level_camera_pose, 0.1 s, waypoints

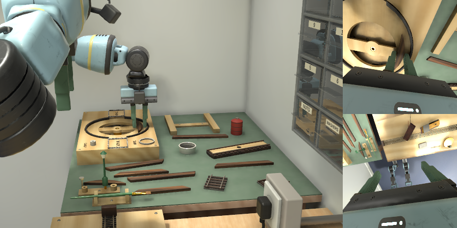R -181 197 720, 0 100 0, 17 0 -99, 110. L -104 462 1317, 0 100 0, 99 0 13, 22. Base. Camera 1316, 0 31 95, 100 0 0
R455549430500600500517500401110 L474615579500600500599500513022 B500500500

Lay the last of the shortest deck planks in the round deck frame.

L474613579
